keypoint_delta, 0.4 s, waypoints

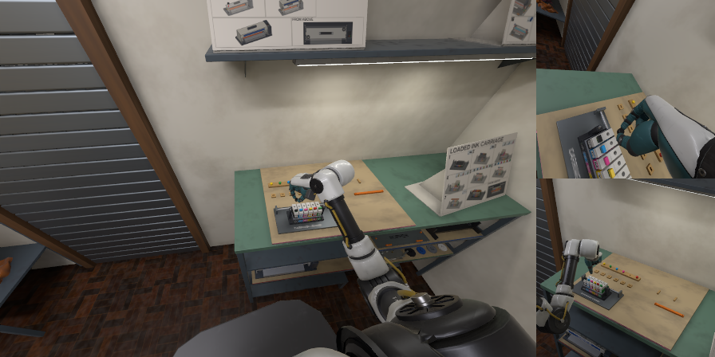R 114 540 455, -2 100 4, -71 -5 70, 2, tips 16 35 124, 16 58 125, 7 45 62, -10 43 56, -22 42 51. Base. Camera 665, 0 69 72, 100 0 0

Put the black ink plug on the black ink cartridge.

R495514488495499501501500494t501510497i501491497m500500500r500500500l500500500 B500500500
